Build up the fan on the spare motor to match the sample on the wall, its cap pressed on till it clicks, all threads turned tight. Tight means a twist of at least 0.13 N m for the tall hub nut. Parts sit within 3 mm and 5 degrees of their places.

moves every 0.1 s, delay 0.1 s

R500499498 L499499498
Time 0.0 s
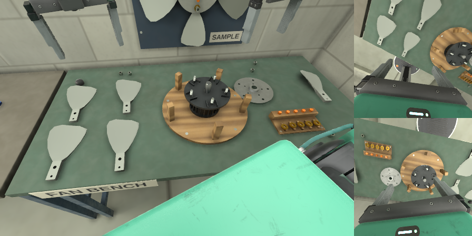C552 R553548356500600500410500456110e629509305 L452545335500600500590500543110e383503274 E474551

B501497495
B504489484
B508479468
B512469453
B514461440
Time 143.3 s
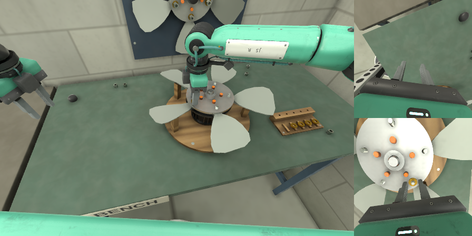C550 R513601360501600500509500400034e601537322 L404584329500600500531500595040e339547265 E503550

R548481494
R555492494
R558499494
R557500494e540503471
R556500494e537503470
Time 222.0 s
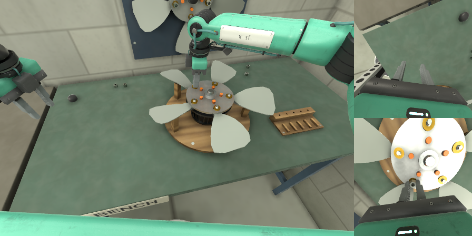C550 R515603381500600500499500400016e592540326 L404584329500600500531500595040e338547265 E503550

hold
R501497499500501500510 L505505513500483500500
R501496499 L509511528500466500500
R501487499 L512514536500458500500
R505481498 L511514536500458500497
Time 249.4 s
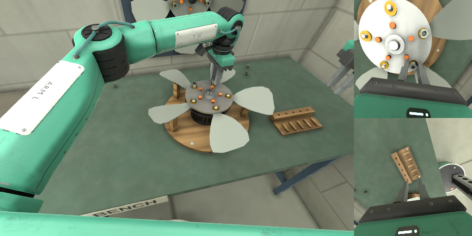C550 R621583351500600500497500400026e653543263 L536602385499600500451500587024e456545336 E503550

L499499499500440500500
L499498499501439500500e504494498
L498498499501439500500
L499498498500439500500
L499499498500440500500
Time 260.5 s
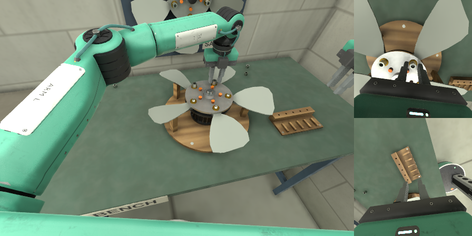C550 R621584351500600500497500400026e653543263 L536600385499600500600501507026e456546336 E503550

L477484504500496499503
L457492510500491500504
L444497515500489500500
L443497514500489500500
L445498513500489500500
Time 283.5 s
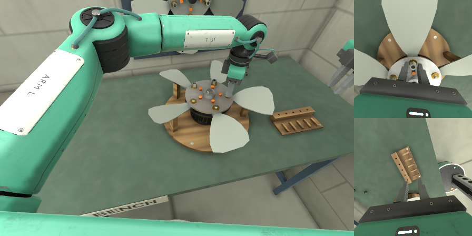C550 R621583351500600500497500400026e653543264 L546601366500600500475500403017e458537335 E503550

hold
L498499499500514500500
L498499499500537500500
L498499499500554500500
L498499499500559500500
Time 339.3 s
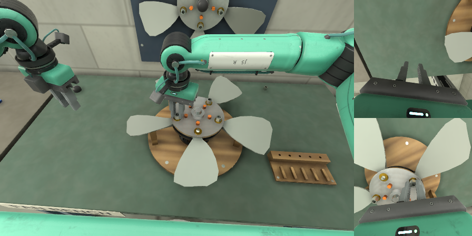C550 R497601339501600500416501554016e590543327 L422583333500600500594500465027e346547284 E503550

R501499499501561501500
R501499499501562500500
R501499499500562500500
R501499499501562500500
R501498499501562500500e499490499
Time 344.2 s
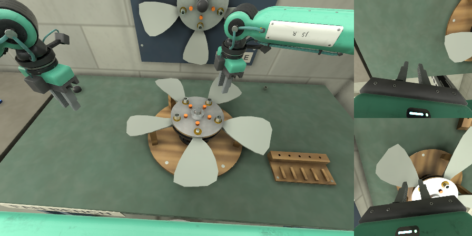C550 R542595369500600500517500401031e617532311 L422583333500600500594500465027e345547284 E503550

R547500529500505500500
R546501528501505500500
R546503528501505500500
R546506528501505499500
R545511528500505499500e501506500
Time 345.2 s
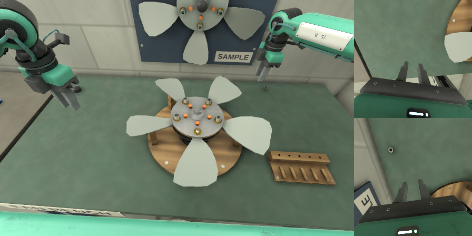C550 R589608398500600500499500400031e621543310 L422583333500600500594500465027e345547284 E503550

R539527525501504500500
R539526525501504500500
R537525523501504499500
R523520515501503499500
R508514506
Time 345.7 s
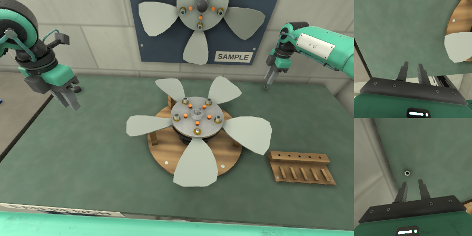C550 R607622409500600500493500400031e614553316 L422583333500600500594500465027e345547283 E503550

R499507500
R499503498
R500501499500500500500
R500500499
hold
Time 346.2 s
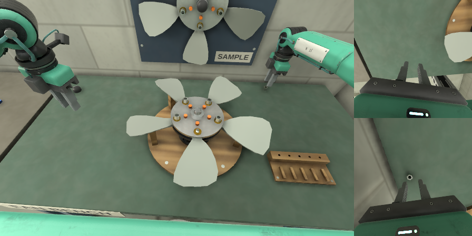C550 R607625410500600500492500400031e613554317 L422583333500600500594500465027e345547283 E503550

hold
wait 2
R499499499
hold
R499500498
hold
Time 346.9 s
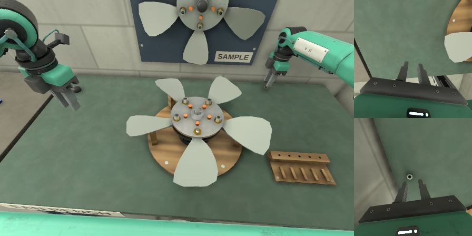C550 R607624410500600500492500400031e613554317 L422583333500600500594500465027e345547283 E503550

hold
hold
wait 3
R505508503500499500500
R509517507
R507522506500499500500
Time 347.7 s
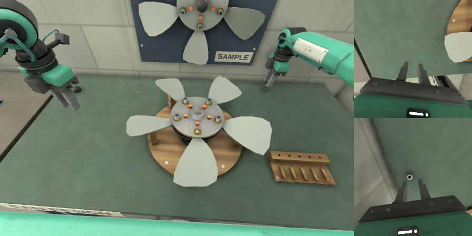C550 R608627411500600500493500400031e610557319 L422583333500600500594500465027e345547284 E503550

R503520502
R501511499
R500504497
hold
hold
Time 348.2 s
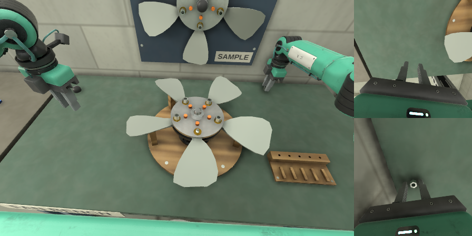C550 R609634412500600500494500400031e608561320 L422583333500600500594500465027e345547283 E503550

hold
R499499499500500500470
hold
hold
hold
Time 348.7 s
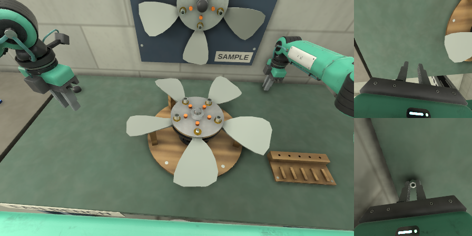C550 R609634412500600500494500400016e608561320 L422583333500600500594500465027e345547283 E503550

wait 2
R501492498
R500482497501499500500
R495466494501493500500
R490456489500485500500
R482458482500473500500
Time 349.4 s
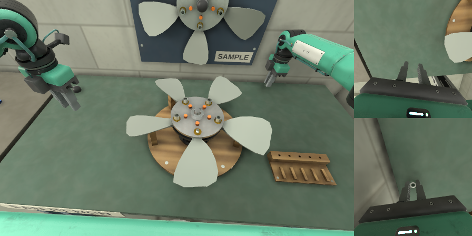C550 R607622410500600501504501400016e613553317 L422583333500600500594500465027e345547283 E503550

R476470476499463500500
R473479473499458500500
R472480473500456500500e515486488
R471481473500456501500e512486489
R471480473499456501500e509490491
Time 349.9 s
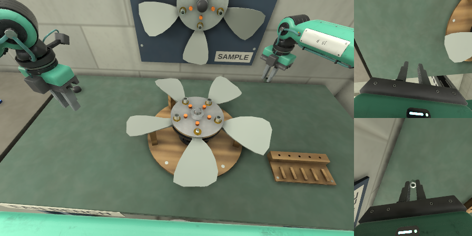C550 R594609398500600501570500429016e624544308 L422583333500600500594500465027e345547283 E503550

R472481473499456500500e507493493
R472481474500456500500e506494494
R471481474500457501500e505493494
R471481473500456501500e503492496
R472483473500457500500
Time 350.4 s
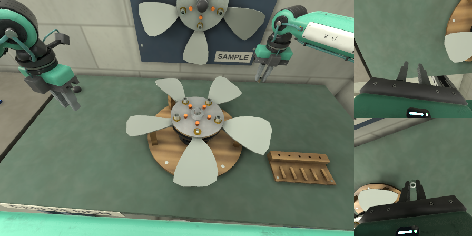C550 R579600385500600501600500499016e628540304 L422583333500600500594500465027e345547284 E503550

R472484473500456500500
R472488474500457500500
R472492474499456500500
R472495474499456500500
R472497474500457500500
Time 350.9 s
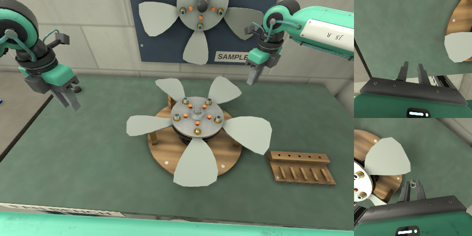C550 R564594372500600500570500571016e629539303 L422583333500600500594500465027e345547284 E503550

R472497473500457500500e496497503
R473498473500457501500
R473498473500457501500
R473499474500456500500
R472499474500456500500
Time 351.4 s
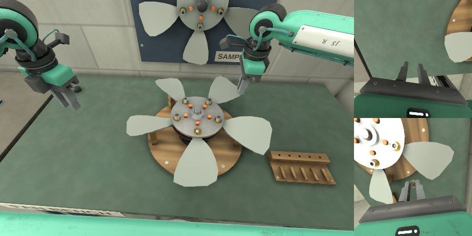C550 R549594358500600500499500600016e627538305 L422583333500600500594500465027e345547284 E503550

R472499474499457500500e490499509
R473498473499457500500
R473498473500456500500
R473499473500457500500
R473499474500457500500e484499512
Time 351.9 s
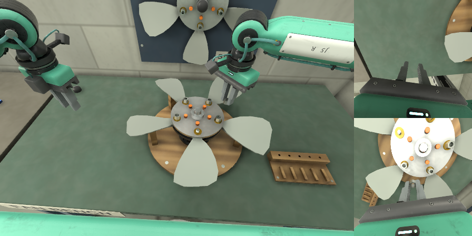C550 R535593345500600500428500570016e621539309 L422583333500600500594500465027e345547284 E503550

R472498474500456501500
R472498474500456501500
R473499474500457500500
R473499473500457500500
R473499474499457500500e477500514
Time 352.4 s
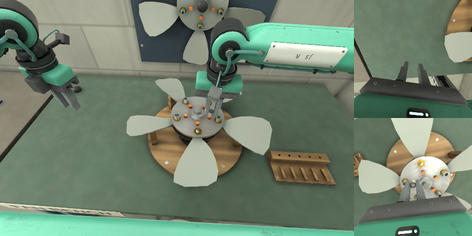C550 R520593332500600500400500498016e612539316 L422583333500600500594500465027e345547284 E503550

R474499475499459500500e478499513
R484503484500474500500
R495507493
R501507499500499501500
R502504499
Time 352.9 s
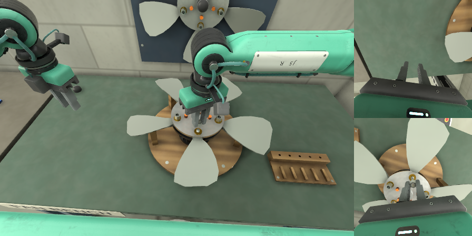C550 R513595326500600500408500460016e606540320 L422583333500600500594500465027e345547284 E503550

R501502499500500500500
R501500499
hold
hold
hold
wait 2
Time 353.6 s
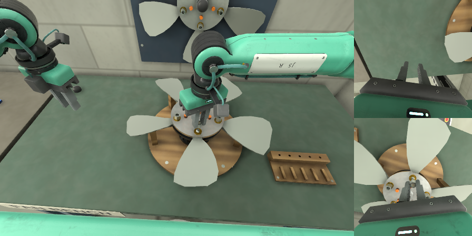C550 R513595326500600500408500460016e606540320 L422583333500600500594500465027e345547284 E503550

R502500499
hold
hold
R501499499
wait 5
R500507499
R500513499
R500513499
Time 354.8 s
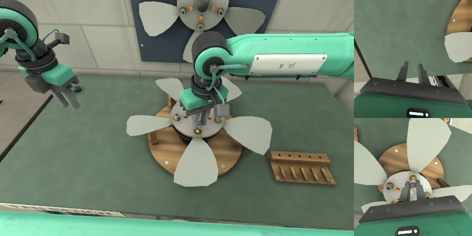C550 R513598326500600500408500460016e606542320 L422583333500600500594500465027e345547284 E503550

R501507499
R501505498
R501504498
hold
hold
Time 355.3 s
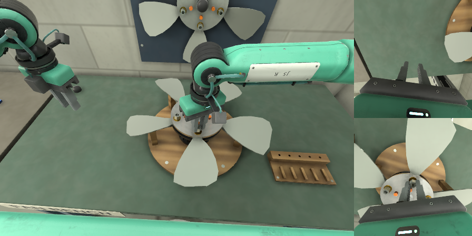C550 R513601326500600500408500460016e606544320 L422583333500600500594500465027e345547284 E503550

R501502499500523500500
R501502499500546500500
R501502499500557500500e501494499
R501502499500559500500
R501502499500559500500
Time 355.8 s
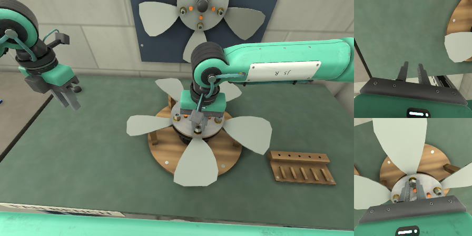C550 R513601326500600500405500531016e606541320 L422583333500600500594500465027e345547284 E503550

R501502499500559500500
R501502499500559500500
R501502499500559500500e499493499
R501502499500559500500
R501502499500559500500
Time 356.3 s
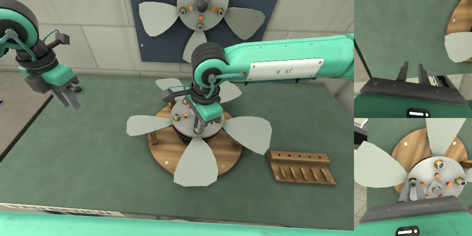C550 R513601326500600500479500598016e606538320 L422583333500600500594500465027e345547284 E503550

R501502499500559500500
R501502499500559500500
R501502499500558500500e498492499
R501502499500558500500
R500502499500559500500
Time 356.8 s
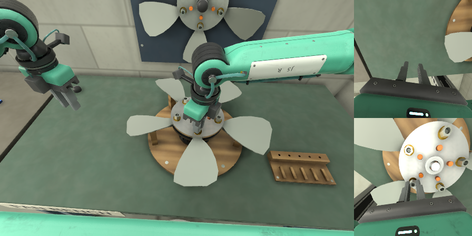C550 R513601326500600501574500568016e606534319 L422583333500600500594500465027e345547284 E503550

R500502499500559500500
R500502499500558500500e499491499
R500502499500559500500
R500502499500559500500
R500501499500559501500
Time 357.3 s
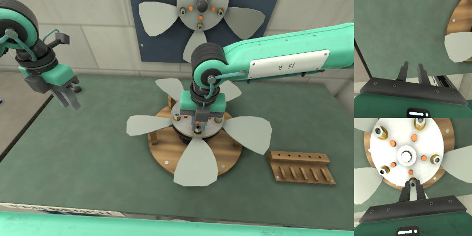C550 R513601326500600501596500470016e605530318 L422583333500600500594500465027e345547284 E503550

R500501499500559501500
R500501499500555500500e497491499
R500501499500535500500
R500501499500514501500
hold
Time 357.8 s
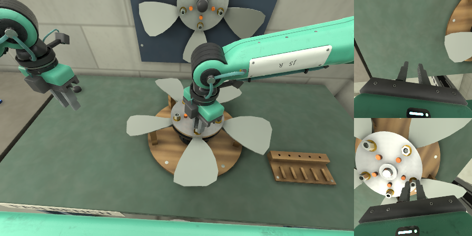C550 R513601326500600501551501414016e604526317 L422583333500600500594500465027e345547284 E503550

hold
R500501499500500500510
R500501499500500500508
hold
hold
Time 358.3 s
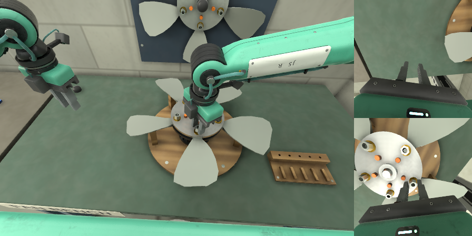C550 R513602326501600501551500414024e604527317 L422583333500600500594500465027e345547284 E503550

R502499499500496501500
R502499499500476500500
R501500499500454500500
R500500499500442500500e500510503
R501499499500440500500
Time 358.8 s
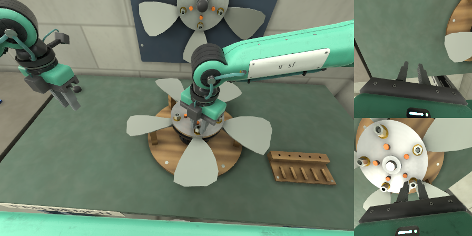C550 R513602326500600500588500453024e605530318 L422583333500600500594500465027e345547284 E503550

R501499498500439500500
R501500498500440500500e501510502
R501500499500439501500
R501500499500440501500e502509501
R501499499500440500500
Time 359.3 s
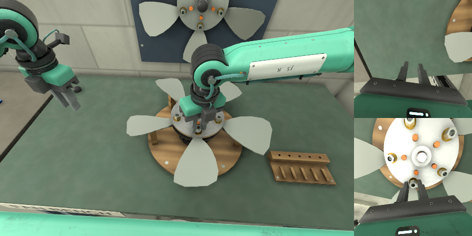C550 R513602326500600500583500556024e606535319 L422583333500600500594500465027e345547284 E503550

R501499499501439500500
R501500499500440500500e502507501
R501500499500439500500
R501499499500439500500
R501499498500439501500
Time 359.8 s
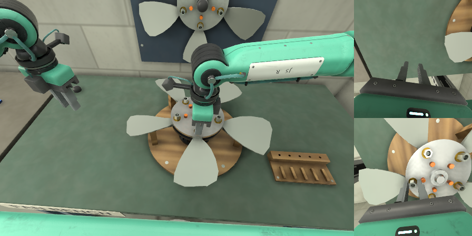C550 R513602326500600500488500599024e606538320 L422583333500600500594500465027e345547284 E503550

R501499499500439501500e500508501
R501499499500439500500
R501500499500440500500e500505501
R501500499500439500500
R501499499500439500500
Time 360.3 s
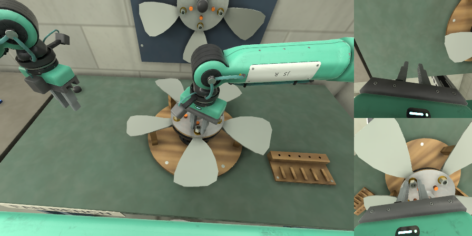C550 R513602326500600500406500535024e606542320 L422583333500600500594500465027e345547284 E503550

R501499499500440500500e500505501
R501500499500440500500
R501500499500439500500
R500500499500439500500e501505501
R500499499500443500476
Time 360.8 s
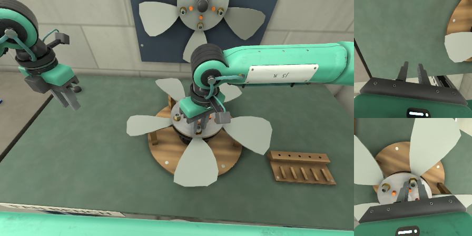C550 R513602326500600500426500433024e606545320 L422583333500600500594500465027e345547284 E503550

R501499499501464500500
R501499499500486500500
R501499499500498500500
R501499499500504500500
R501499499500524500500
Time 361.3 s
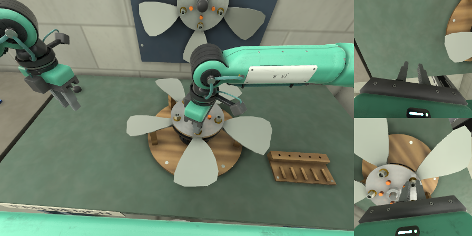C550 R513602326500600500449500414016e606545321 L422583333500600500594500465027e345547284 E503550

R501499499500546500500
R501499499501558500500
R501499498500561500500e500493499
R501499498500561500500
R501499498500561500500
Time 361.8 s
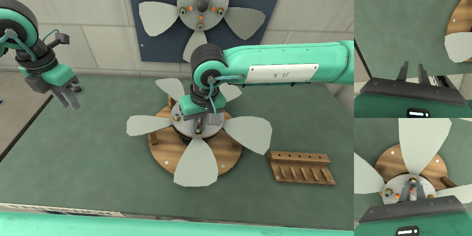C550 R513602326500600500400500492016e606543320 L422583333500600500594500465027e345547284 E503550

R501499498500561500500
R501499498500561500500e500493499
R500499498500560500500
R500499498500560500500
R500498498500561500500
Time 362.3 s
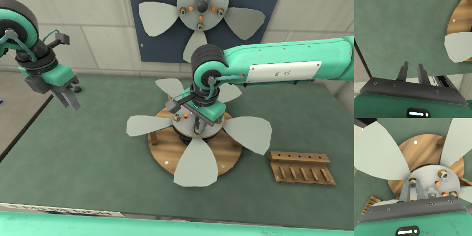C550 R513602326500600500448500585016e606540320 L422584333500600500594500465027e345547284 E503550

R500498499500560500500e499492499
R500498499500560500500
R500498499500560500500
R500498499500561500500
R500498499500561500500e498492499
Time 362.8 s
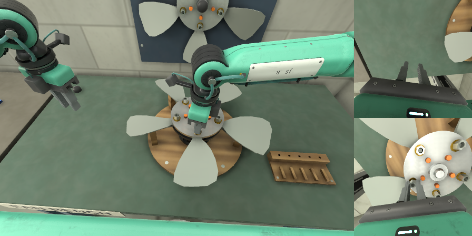C550 R513602326500600500551500586016e606537319 L422584333500600500594500465027e345547284 E503550

R500498499500561500500
R500498499500561500500
R500498499500560500500e499489498
R500498499500561500500
R500498500500561500500
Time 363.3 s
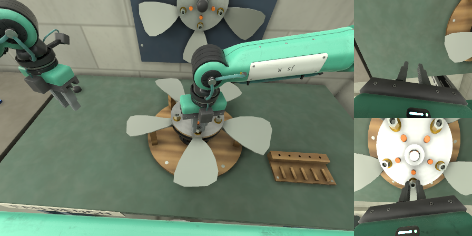C550 R513602326500600500600500494016e605531318 L422583333500600500594500465027e345547284 E503550

R500498500500560500500
R501498500500561500500
R501498499500557500500e497489498
R501498499500537500500
R501498499500514500500
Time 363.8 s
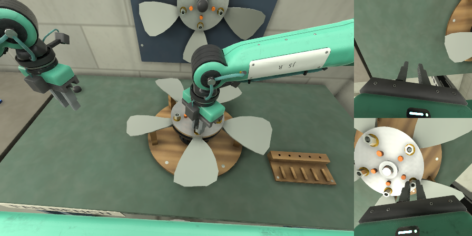C550 R513602326500600501553501415016e604527317 L422583333500600500594500465027e345547284 E503550

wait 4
R501497499
R501496499
hold
hold
R501496499500500500510
R501496499500500500508
hold
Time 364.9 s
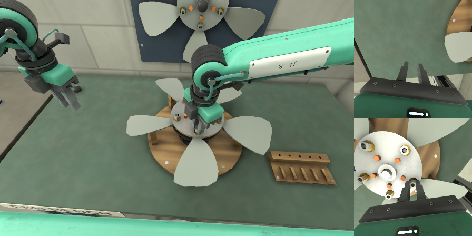C550 R513602326500600501551501414025e604527317 L422583333500600500594500465027e345547284 E503550

hold
R501501499500487500500
R501500499500464500500
R501500499500446500500
R501500499500440500500e502509502
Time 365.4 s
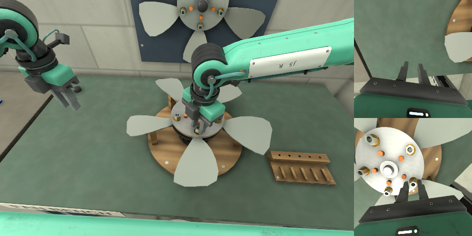C550 R513601326500600501576500435024e605529318 L422583333500600500594500465027e345547284 E503550

R501500499500439500500
R500499498500440500500
R500499498500440500500
R501499499500439500500e502510502
R501500499500439501500
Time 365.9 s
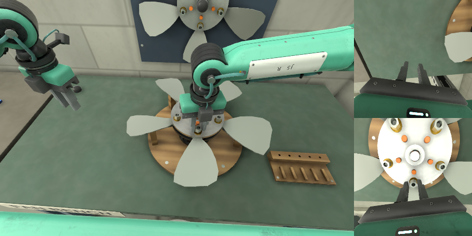C550 R513601326500600500593500537024e606534319 L422583333500600500594500465027e345547284 E503550

R501499499500439501500e501508501
R501499499500439500500
R501499499501439500500
R501500499500439500500e502507501
R502500499500440500500
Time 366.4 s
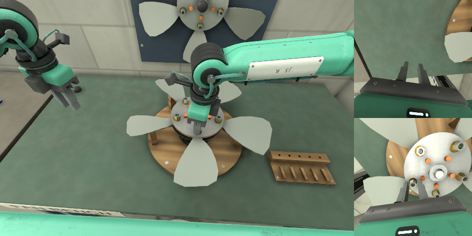C550 R513601326500600500509500600024e606538319 L422584333500600500594500465027e345547284 E503550

R501499499500440500500
R501499498500440501500e500509501
R501499499500439500500
R501499499500440500500e501506501
R500500499500439500500
